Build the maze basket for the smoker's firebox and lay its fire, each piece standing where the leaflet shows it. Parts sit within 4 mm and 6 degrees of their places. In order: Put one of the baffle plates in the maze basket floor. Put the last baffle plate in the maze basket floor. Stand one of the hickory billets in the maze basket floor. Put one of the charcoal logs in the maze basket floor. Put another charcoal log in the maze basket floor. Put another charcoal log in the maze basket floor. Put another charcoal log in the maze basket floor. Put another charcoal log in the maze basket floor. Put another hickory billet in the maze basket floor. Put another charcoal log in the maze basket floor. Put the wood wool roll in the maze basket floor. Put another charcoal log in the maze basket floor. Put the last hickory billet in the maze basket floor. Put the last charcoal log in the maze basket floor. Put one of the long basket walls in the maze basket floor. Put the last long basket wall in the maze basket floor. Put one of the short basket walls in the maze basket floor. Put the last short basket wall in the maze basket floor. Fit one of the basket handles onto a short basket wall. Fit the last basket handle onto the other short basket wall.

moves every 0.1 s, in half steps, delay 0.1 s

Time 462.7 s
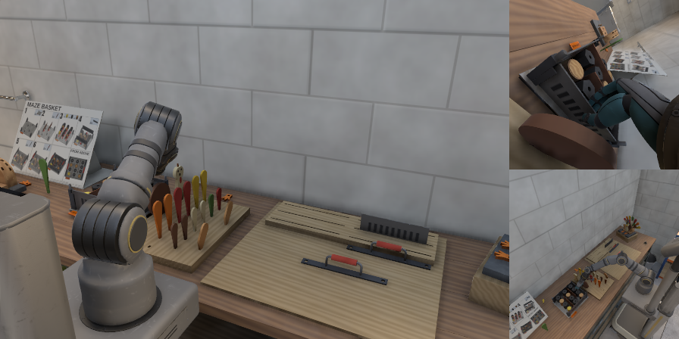C522 R413646555506597524411494546014t513526605i518552605m504552606e448564467

R502450499500502500500t500498500i500502501m500502500
R502414499500510500500
R499388498500520500500t500499500
R499364498501530502500
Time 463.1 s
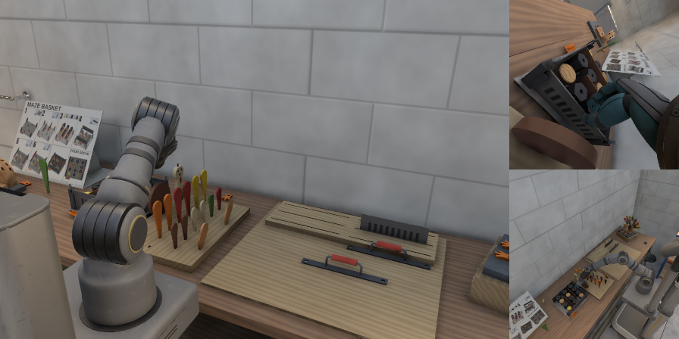C522 R413637555507597524413494549017t513525605i518554606m504554606e447558464

R503352498501538502500
R527354497503542501500
R553368494503544501500
R592404491503544501500
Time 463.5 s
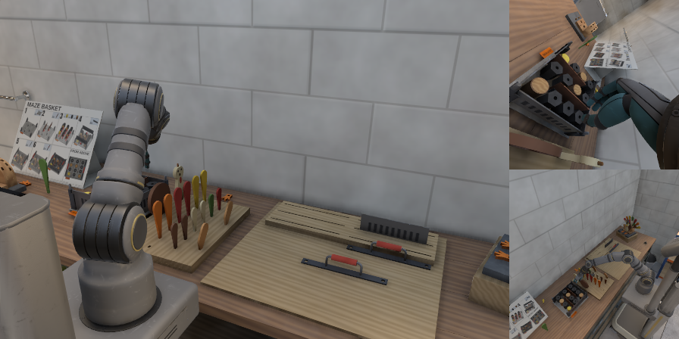C522 R416616555511597523425493566017t513525605i518555606m504554606e441547455

R625440487501544502500
R647472485501546502500
R657488485501546502500
R660494483503546501500
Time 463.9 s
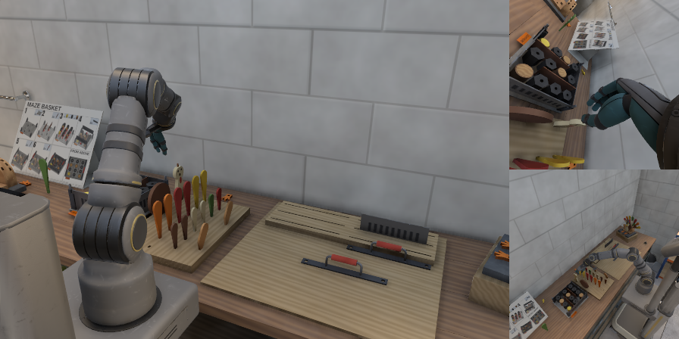C522 R435608553515597521442492581017t513525605i518555606m504554606e443542448

R660498483503546501500
R660500483501546502500e519494488
R660500483501546502500e516500495
R660498483501544502500
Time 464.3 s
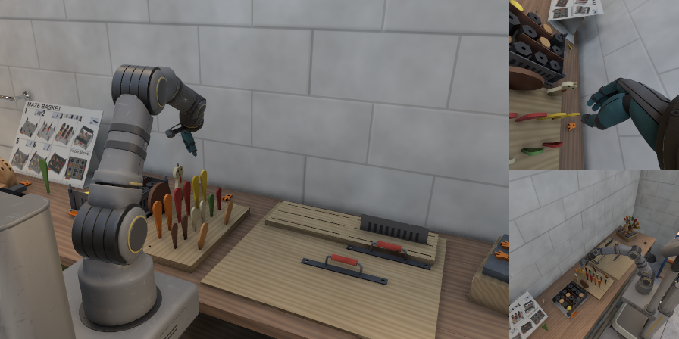C522 R456608550519597518461490591017t513525605i518555606m504554606e446541446

R660498483502544499500
R661498485502544499500
R661500485502546499500
R661500485503546501500
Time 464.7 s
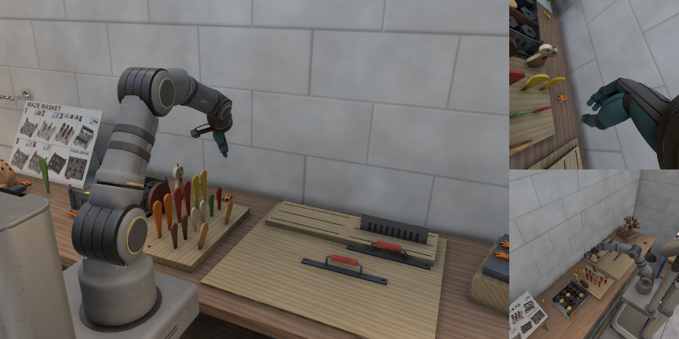C522 R483608548522597513486490598017t513525605i518555606m504554606e450542447

R661498485503546501500
R660498483503546501500
R660500483503546501500
R651500484503546501500
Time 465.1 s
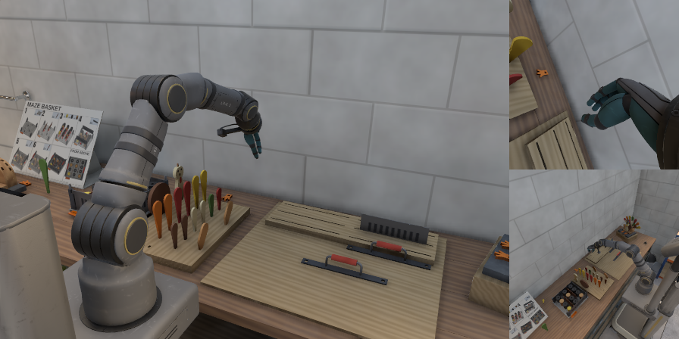C522 R508608545524597509510489599017t513525605i518555606m504554606e455547451

R642500485502544499500
R623500488502540499500
R599498491502536499500
R565498494
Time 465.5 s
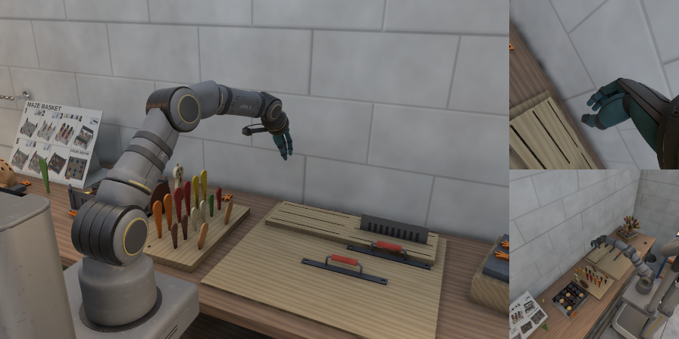C522 R527608543525597504531488594017t513525605i518555606m504554606e461554456

R536498496
R515500498500506500500
hold
R502500499
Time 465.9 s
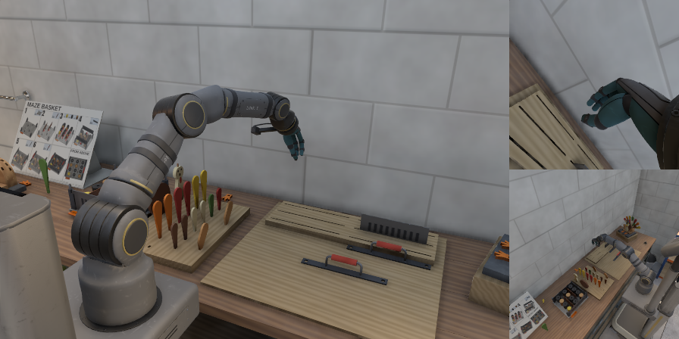C522 R532608543526597503537488592017t513525605i518555606m504554606e462557457

hold
hold
B500494500
B500483500
B500469500
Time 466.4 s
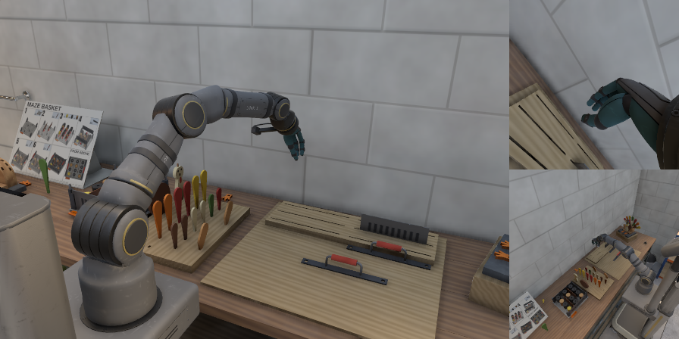C522 R533608542526597502537488592017t513525605i518555606m504554606e464557456

B500458499
B500447499
B500439499
B500433499
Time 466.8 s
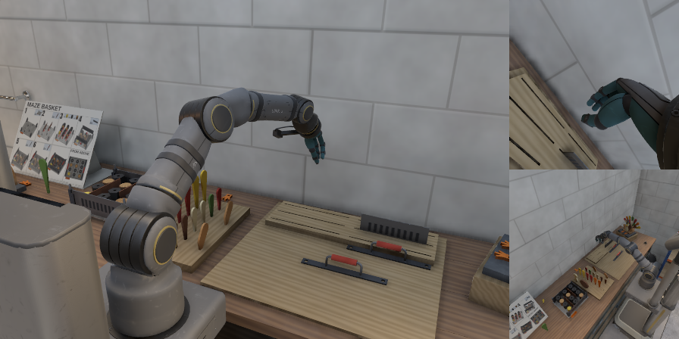C522 R549608535526597502537488592017t513525605i518555606m504554606e476557450

B500430499
B500429499
B500431500
B500436500
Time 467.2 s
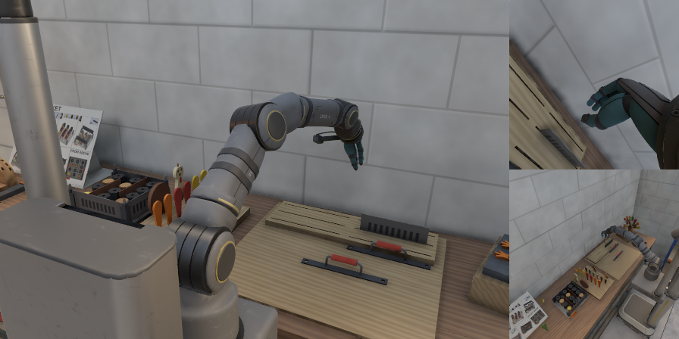C522 R575608522526597502538488592017t513525605i518555606m504554606e501557439

B500443499
B499452499
B499463499
B500475500
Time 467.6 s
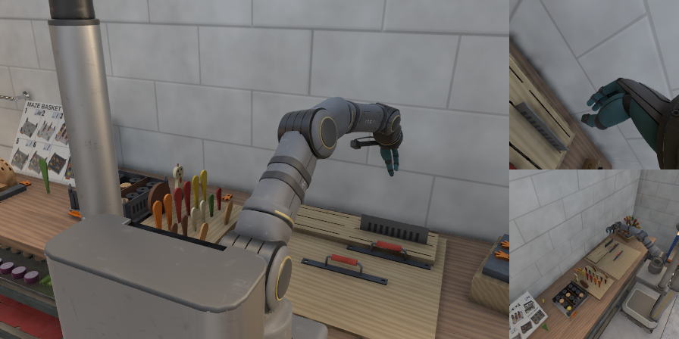C522 R597608512525597502538488592017t513525605i518555606m504554606e526557427

B500488500
hold
hold
hold
